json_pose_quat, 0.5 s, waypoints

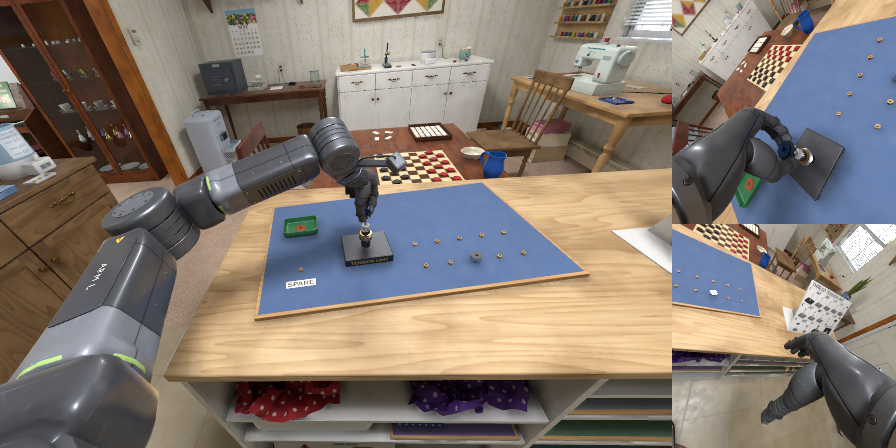R 428 -264 300, 0 0 -100, 100 0 0, 96, tips 15 -12 123, 21 106 124, 4 106 125, -13 107 122, -28 104 102. L 622 287 138, 0 0 -100, -99 -12 0, 24, tips 15 -27 124, 24 -66 125, 7 -67 125, -10 -42 56, -22 -42 51. Base. Head 31 29. Camera 160 53 492, 66 46 -60, 52 -85 -8
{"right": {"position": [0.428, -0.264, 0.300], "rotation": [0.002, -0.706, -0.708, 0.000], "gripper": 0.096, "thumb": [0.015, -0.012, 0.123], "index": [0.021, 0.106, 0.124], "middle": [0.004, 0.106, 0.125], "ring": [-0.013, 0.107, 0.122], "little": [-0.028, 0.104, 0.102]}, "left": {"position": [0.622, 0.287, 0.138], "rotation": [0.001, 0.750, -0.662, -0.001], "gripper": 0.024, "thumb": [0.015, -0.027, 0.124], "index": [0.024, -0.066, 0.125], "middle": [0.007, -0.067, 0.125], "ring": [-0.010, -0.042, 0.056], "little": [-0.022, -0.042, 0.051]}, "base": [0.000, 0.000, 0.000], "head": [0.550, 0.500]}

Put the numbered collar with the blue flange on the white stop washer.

{"left": {"position": [0.623, 0.286, 0.130], "gripper": 0.009, "thumb": [0.016, -0.037, 0.122], "index": [0.023, -0.061, 0.124], "middle": [0.006, -0.061, 0.123], "ring": [-0.011, -0.042, 0.056], "little": [-0.021, -0.042, 0.051]}}
